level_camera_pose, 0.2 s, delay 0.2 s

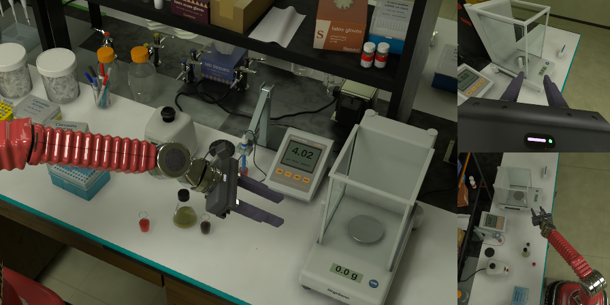R 112 1061 882, 84 55 -1, -6 8 -100, 53. Camera 2205, 0 71 71, 100 -1 0
R528765471584555499494508400053

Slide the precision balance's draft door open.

R542768483569571482471503404040
